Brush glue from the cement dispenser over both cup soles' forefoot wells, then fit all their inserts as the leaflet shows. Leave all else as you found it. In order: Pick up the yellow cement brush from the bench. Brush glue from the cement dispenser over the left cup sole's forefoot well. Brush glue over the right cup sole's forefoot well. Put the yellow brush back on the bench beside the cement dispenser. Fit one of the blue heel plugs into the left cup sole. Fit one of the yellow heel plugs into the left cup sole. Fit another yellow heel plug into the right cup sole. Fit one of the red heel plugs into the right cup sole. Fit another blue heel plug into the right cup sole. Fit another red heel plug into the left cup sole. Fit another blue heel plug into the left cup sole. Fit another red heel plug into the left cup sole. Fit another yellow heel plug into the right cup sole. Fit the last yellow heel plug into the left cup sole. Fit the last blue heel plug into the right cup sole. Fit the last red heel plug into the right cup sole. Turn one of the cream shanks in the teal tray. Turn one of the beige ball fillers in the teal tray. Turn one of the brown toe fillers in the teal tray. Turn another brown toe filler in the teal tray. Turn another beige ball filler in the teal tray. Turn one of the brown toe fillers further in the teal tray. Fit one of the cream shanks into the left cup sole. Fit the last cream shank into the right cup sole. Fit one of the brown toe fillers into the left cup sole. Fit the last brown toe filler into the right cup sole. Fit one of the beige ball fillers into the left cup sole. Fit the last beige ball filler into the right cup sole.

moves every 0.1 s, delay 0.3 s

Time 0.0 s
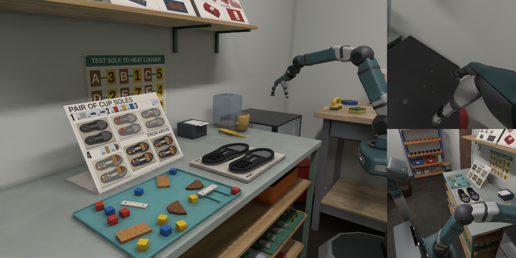C514 R635562702500600500447500585096t515488623i521606624m504606625e702502606

hold
R500498500
R500493500e500493500
R500487500e500486500
R500481500e500480500
R500476500e500479500
R500473500e500478500
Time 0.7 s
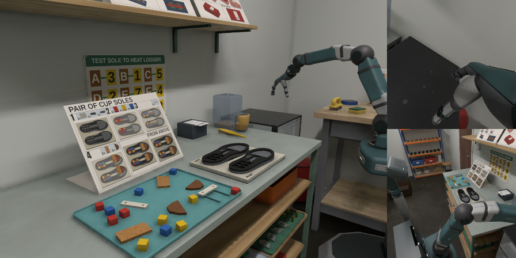C514 R635560702500600500447500585096t515488623i521606624m504606625e702502606

R500475500e500478500
R500478500e500478500
R500479500e500478500
R500479500e500478500
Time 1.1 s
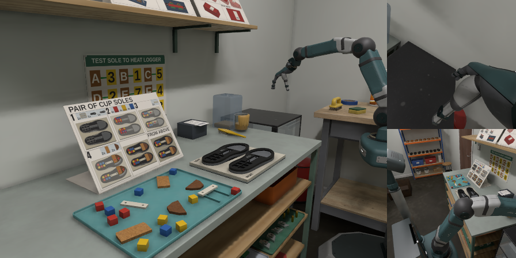C514 R635550702499600500447500585096t515488623i521606624m504606625e702493606

R500477500e500478500
R500478500e500478500
R500479500e500478500
R500478500e500478500
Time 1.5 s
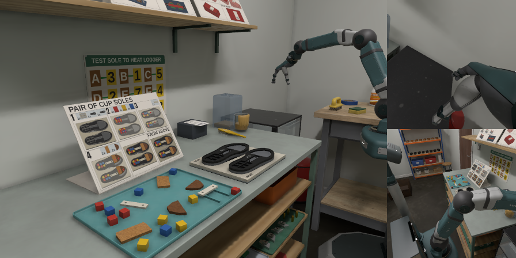C514 R635541702500600500447500585096t515488623i521606624m504606625e702484606

R500479500e500478500
R500478500e500478500
R500480500e500478500
R500484500e500478500
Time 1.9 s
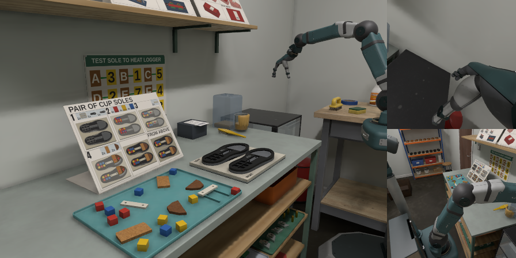C514 R635531702500600500447500585096t515488623i521606624m504606625e702474606

R500491500e500485500
hold
hold
hold
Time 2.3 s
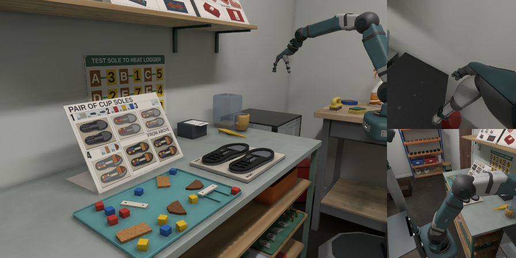C514 R635524702500600500447500585096t515488623i521606624m504606625e702465606

hold
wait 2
Ri501500500
Ri502500500m501500500
Rm502500500
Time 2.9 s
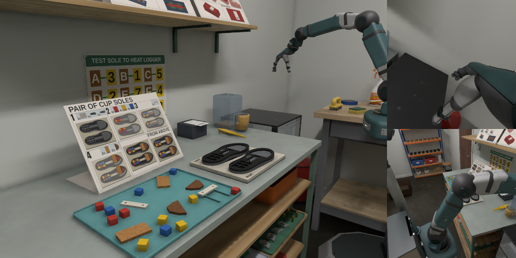C514 R635523702500600500447500585096t515488623i522605624m504606625e702464606

Rm502500500
hold
Ri501500500
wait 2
R494501492500498500500t500510501i500486501m500489500
R486501482500496500500t500511501i500485501m500488500
R475502467500493500500t500514501i500487500m500488500
R465503455500490500500t500512500i500489500m500488500
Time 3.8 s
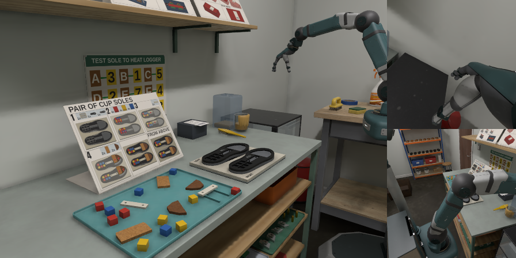C514 R635523702500600500447500585096t515488623i524605624m506606625e702464606

R460505448500488500500t500512500i500488500m500488500
R458505446500487500500t500512500i500488500m500488500
R457505445500487500500t500511500i500495500m500488500
R456504444499487500500t500504500i500495500m500495500
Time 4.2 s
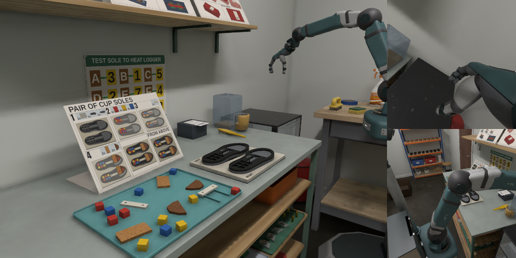C514 R624525687500600500437500578068t515505624i524586625m506589625e701462600

R456504443499487500500t500503500m500495500
R456505442499487500500t500503500
R460506440500487500500i500498500m500497500
R463506438500487500500t501512498i499494499m500493498
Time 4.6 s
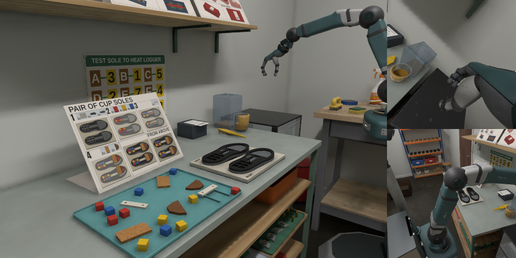C514 R607527665500600500423500564047t515515624i524577626m506578625e699460594

R469505435500487501500t500501500i500501500m501500500
R474505433500487500500i500502500m500502500
R480505431499487500500
R484504430499487500500m500501500
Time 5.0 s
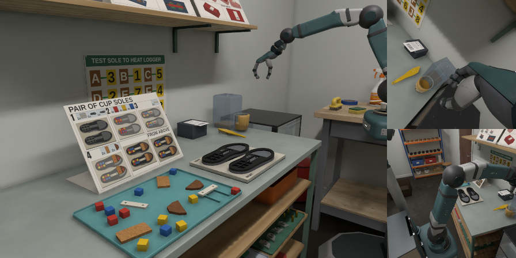C514 R592529641500600500412500548035t516522624i523572625m506572625e695460589

R487504429500487500500
R488505429500486500500
R489506428500486500500
R490505428499486500500
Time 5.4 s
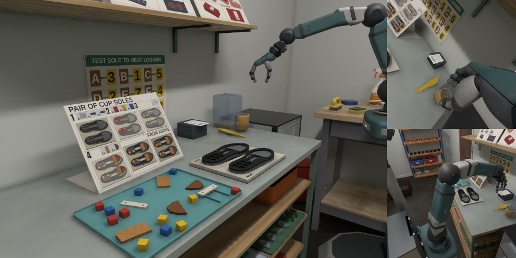C514 R584531610500600500404500528041t515519624i524575625m506575625e695459581

R493504428499487500500
R497505428499487500500
R502505428499486500500
R508505428500486500500
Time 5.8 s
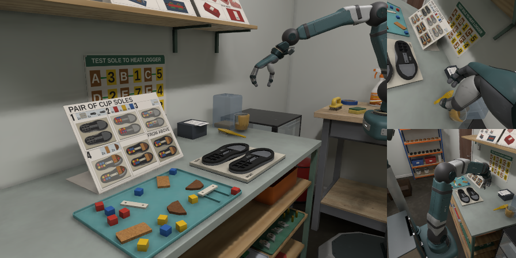C514 R580533586500600500401500511041t515519624i524575625m507575625e695459577

R514505429499486501500
R519505431499486501500
R523505431499486500500
R525505432499486499500
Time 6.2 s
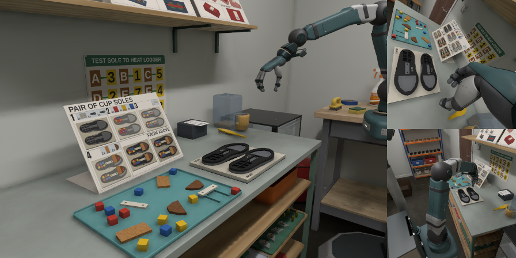C514 R582535557500600501400500491041t515519624i524575625m507575625e695459571

R525505432499486500500
R526505432499486500500
R526505434499486500500
R524505438500487499500
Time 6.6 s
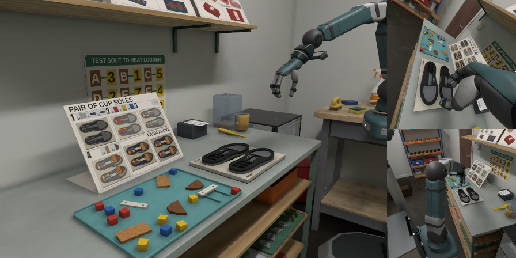C514 R591538530500600501404500471041t515519624i524575625m507575625e698458567

R519504451500490499500
R513502466499493500500
R508501481
hold
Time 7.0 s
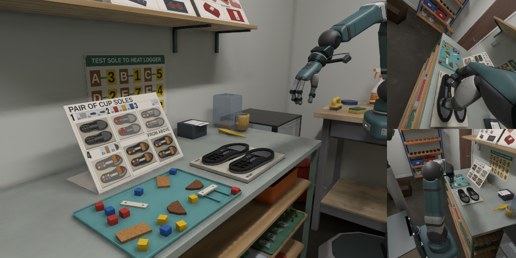C514 R601540506500600501412501453041t515519624i524575625m507575625e699458561

hold
hold
hold
hold
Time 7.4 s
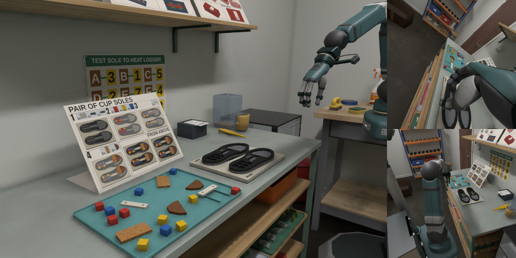C514 R604540499500600500414500449041t515519624i524575625m507575625e699459559

B496500500
B483500500
B468500500
B459500500
B460500500
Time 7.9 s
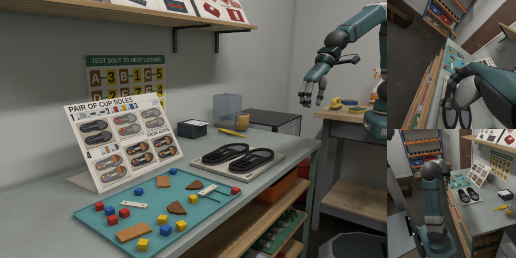C514 R604540499500600500414500449041t515519624i524575625m507575625e699459559

B470500500
B486500498
B498500488
B502500471
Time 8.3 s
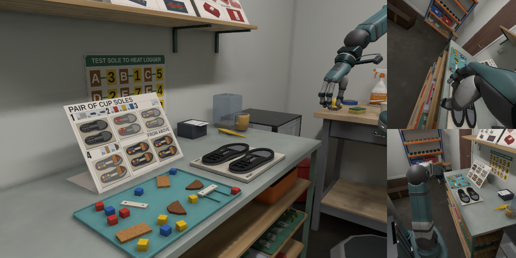C514 R620540492500600500414500449041t515519624i524575625m507575625e713459553

R499500501 B501500453
R501499501 B500500441
B499500437
R499500501 B500500440
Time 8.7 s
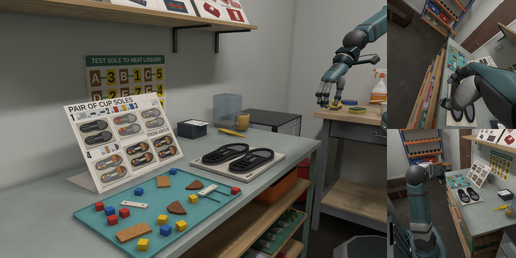C514 R617540499500600500411500454041t515519624i524575625m507575625e716459553

B500500450
B500500465
R500500499 B500500484
R501500498
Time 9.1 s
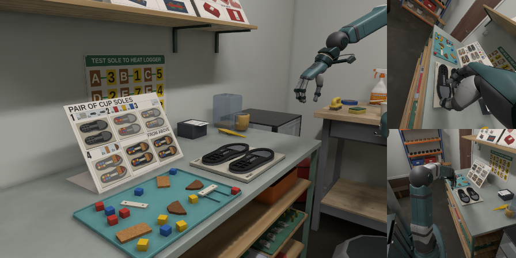C514 R609540524500600500404500470041t515519624i524575625m507575625e715459560

hold
hold
hold
hold
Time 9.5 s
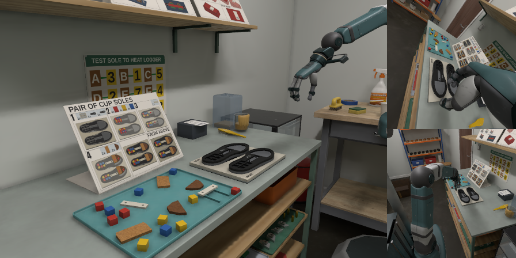C514 R607540530500600500403500475041t515519624i524575625m507575625e715459562

hold
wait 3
R497504507501499501500
R493510516503498503500
R487518529506497505500
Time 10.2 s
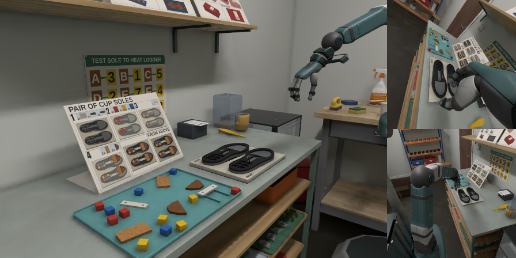C514 R607540530500600500403500474041t515519624i524575625m507575625e715459562

R481524539509496506500
R478529546511495507500
R477531549512495508500
R477531550512495508500
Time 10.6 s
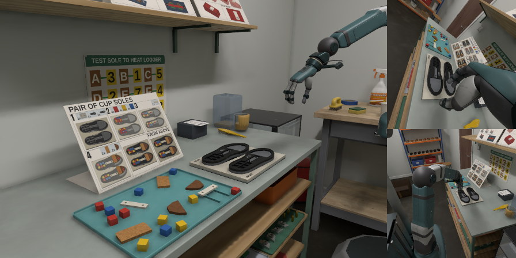C514 R603545538495600506404497471042t515519624i524575625m507575625e713459563

R477531551513495507500
R477532551514495507500
R477532551515494507500
R477532551515494506500
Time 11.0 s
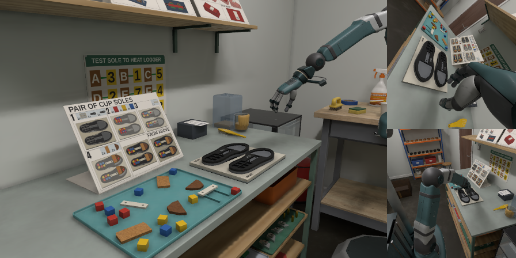C514 R593558558484596522407492463042t515519624i524575625m507575625e704463566

R477531551515495506500
R477532551515495506500
R477532550516495505500
R477531549516495504500
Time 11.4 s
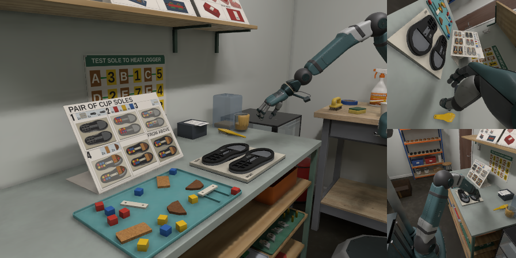C514 R583571579473588539411493454042t515519624i524575625m507575625e692470571

R479528545515496504500
R484521535512497503500
R490514523508498502500
R495507511504499501500
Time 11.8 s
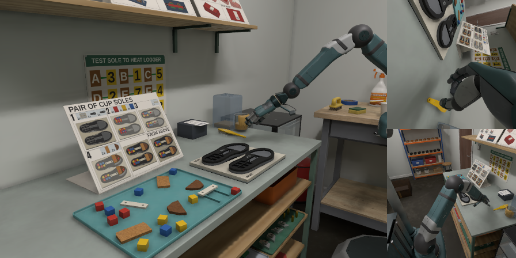C514 R573584600465576555415499447042t515519624i524575625m507575625e680481578

hold
R500499501
hold
hold
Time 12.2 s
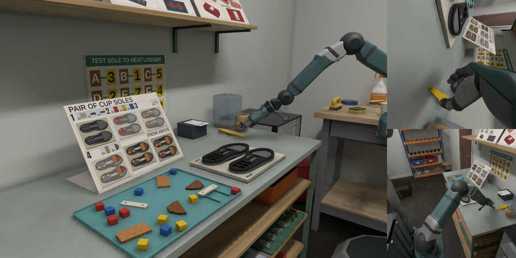C514 R569589608462569561416502445042t515519624i524575625m507575625e674489582

hold
R500500499 B504500499
B517500500
B531500500
R498503502500500500500 B539500500
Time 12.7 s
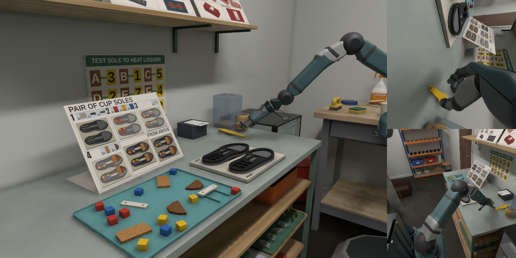C514 R569589608462569561416502445042t515519624i524575625m507575625e675489582

B535500500
B522500500
hold
hold
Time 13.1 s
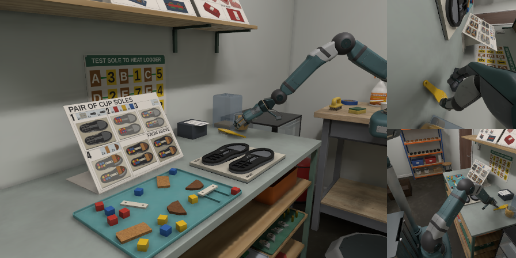C514 R560589615462569561416502445042t515519624i524575625m507575625e666489589

hold
hold
hold
R500499500
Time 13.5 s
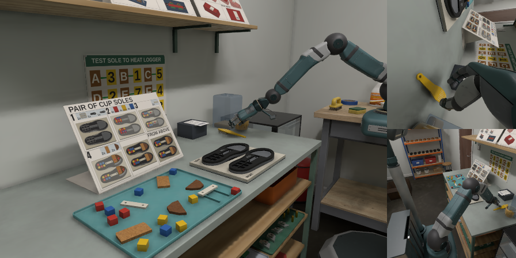C514 R556589619461569561416502445042t515519624i524575625m507575625e662489592

hold
hold
hold
R500501500
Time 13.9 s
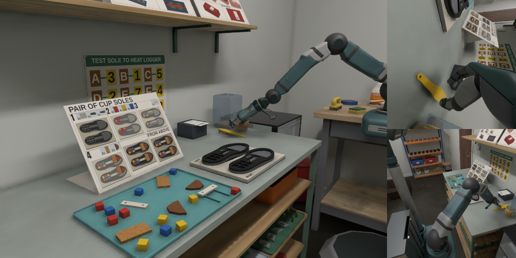C514 R556589619461569561416502445042t515519624i524575625m507575625e662489592

R500505500
R501509500
R501507500
hold
R500500500
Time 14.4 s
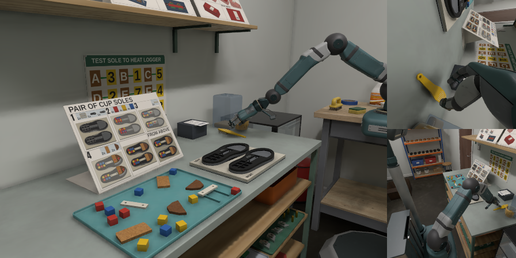C514 R556590619461569561416502445042t515519624i524575625m507575625e662489593

hold
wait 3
R500506500
R500512501
R500516501
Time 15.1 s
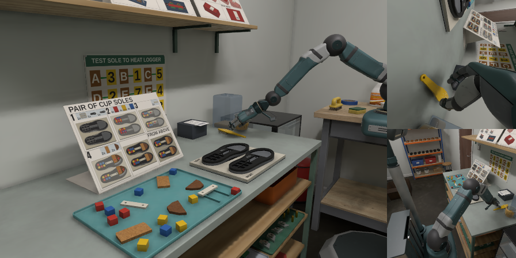C514 R556592619461569561416502445042t515519624i524575625m507575625e661490593

R500517502
R500513501
R500509500
R500504500
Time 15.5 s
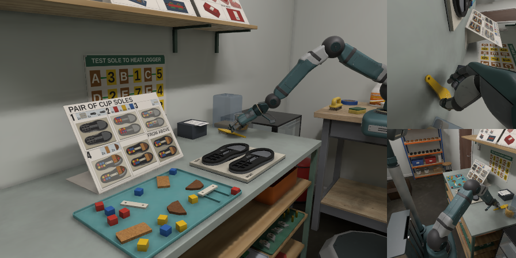C514 R556596619462569561416502445042t515519624i524575625m507575625e659493593

hold
hold
hold
R500501500
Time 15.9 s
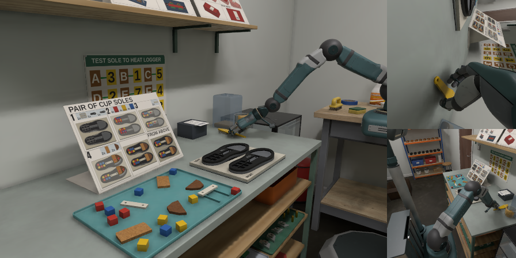C514 R556600619462569561416502445042t515519624i524575625m507575625e657495594

R501502500501499501500
hold
R500502500500500500500
R500501500
Ri501500500
hold
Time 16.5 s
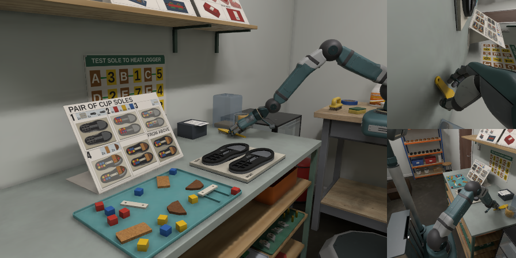C514 R556600619460568562417502445042t515519624i523575625m507575625e657495594

hold
R497500497497501499500
R494499493494502498500
R492499492491505497500
R492500493488507497500
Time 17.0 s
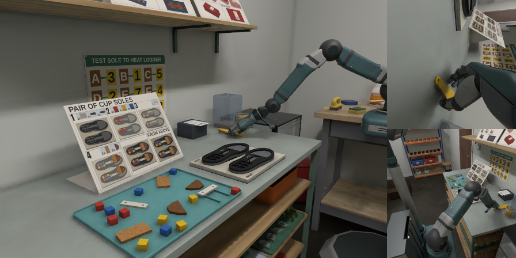C514 R556600619461569561416501445041t515518624i523575625m507575625e657496594

R491500495486509496500
R490500496486510496500
R490500496487510496500
R490500497487510497500i500502500
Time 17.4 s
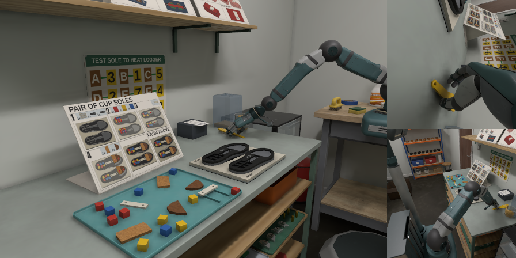C514 R553600616469578554412497452041t515518625i524574625m507575625e657496593

R490500498487511497500
R490500500488511496500i500502501
R490500501488511496500
R491500501488512497500i500500501
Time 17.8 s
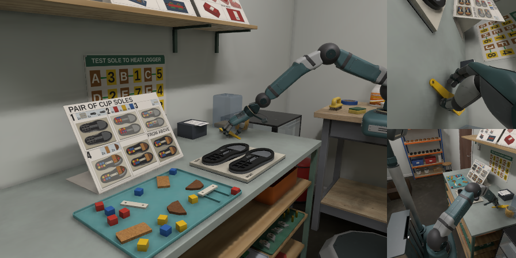C514 R550601614481589541406495467041t515518625i524575625m507575625e655499593

R492500502489512497500
R492500503489512496500
R493500503490511497500i500501499
R495500503492510497500
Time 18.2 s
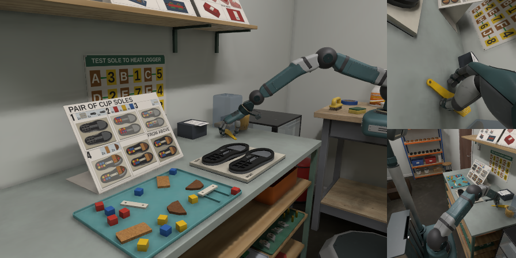C514 R546601613492596527401496485042t515518625i524575626m507575625e653504594

R497500502
R499500501498502500500
R503500501
R507500501
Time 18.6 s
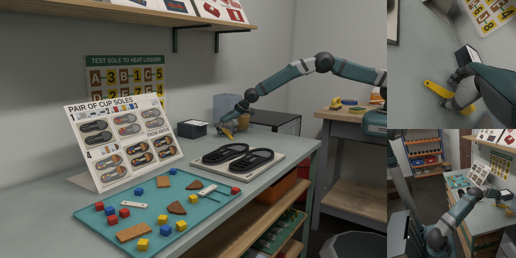C514 R544601614500599515400500500042t515518625i524575625m507575625e651509595

R509500501500500500500i500499501
R509500501
R506500501i500499500
hold
